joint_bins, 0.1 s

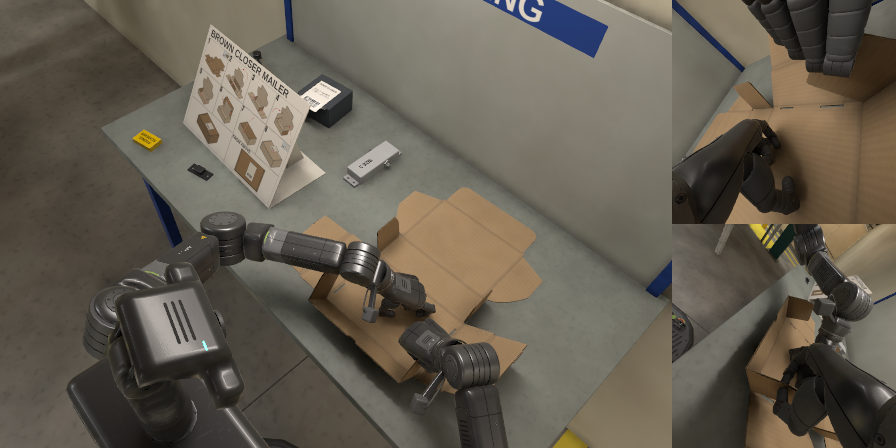R joints 57 40 -48 111 81 -77 -37, 438 -96 75, 21 0 -98, -1 100 0, 0, tips 18 35 106, 20 49 106, 6 46 64, -10 42 56, -22 42 51. L joints 64 26 -69 95 51 -63 21, 517 10 -1, 1 -1 -100, -73 68 -1, 28, tips 16 -18 106, 16 -78 107, 6 -44 74, -10 -40 66, -21 -39 59. Torso joints 277. Base. Camera 20 -314 1107, 40 45 -80, 75 -66 0

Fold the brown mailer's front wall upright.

128 128 128 128 128 128 128 0 128 128 128 128 128 128 128 128 128 128 128 128 128 128 128 128 128 128 128 128 128 128 84 128 129 128 128 128 128 128 128 128 128 128 128 128 128 128 128 128 128 128
